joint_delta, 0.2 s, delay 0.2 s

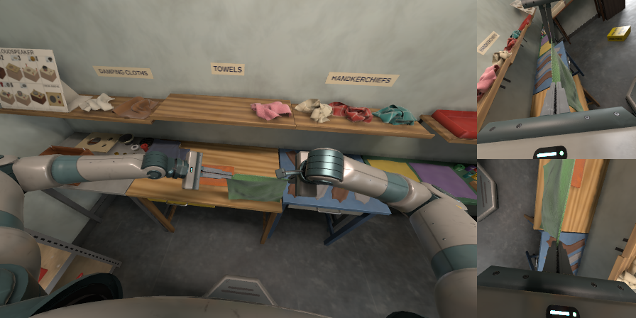R joints 56 37 -64 142 -135 112 173, 502 -161 1102, 47 0 -88, 88 0 47, 3. L joints 67 61 -93 129 65 -18 -34, 502 88 1097, 29 -82 -49, -86 -1 -50, 2. Torso joints 883. Base. Camera 133 9 1607, 67 7 -74, 10 -100 0

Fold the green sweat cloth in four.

R500499500500500501500497 L501500500500502500499498
